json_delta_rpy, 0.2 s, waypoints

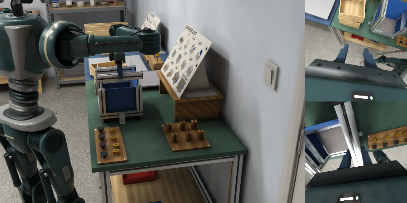R 382 -203 1060, -1 0 -100, -70 -71 1, 29. L 354 323 1151, 50 -41 -76, -64 -77 0, 46. Base. Camera -870 -1246 1641, 75 52 -41, 56 -83 -2

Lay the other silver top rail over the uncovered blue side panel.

{"right": {"position": {"x": -0.9, "y": 0.4, "z": -18.0}, "grip": 0.00}, "left": {"position": {"x": -0.1, "y": 0.0, "z": 0.0}}, "base": {"forward": 0.0, "left": -0.1, "turn_left": 0.0}}
